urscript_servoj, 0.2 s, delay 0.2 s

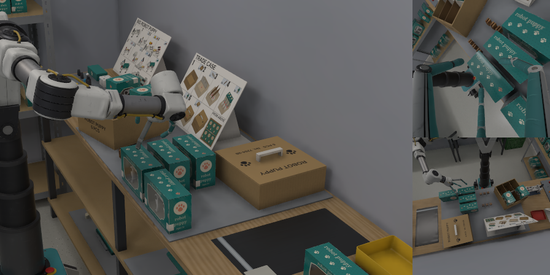R joints 78 88 -94 103 -53 68 -104, 406 -295 211, 0 64 -77, 28 -74 -61, 94, tips 0 -53 199, 47 27 200, -46 27 200. Torso joints 417. Base. Camera -202 -2076 1044, 38 83 -41, 91 -41 1
servoj([1.3656, 1.5298, -1.6352, 1.7903, -0.9270, 1.1941, -1.8194])
rq_move(119)
set_thumb([0.000, -0.053, 0.199])
set_index([0.047, 0.027, 0.200])
set_middle([-0.046, 0.027, 0.200])
set_torso([0.417])
set_base([0.000, 0.000, 0.0000])

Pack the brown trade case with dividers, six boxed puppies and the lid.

servoj([1.2459, 1.5363, -1.6907, 1.5384, -0.7514, 1.2846, -1.9388])
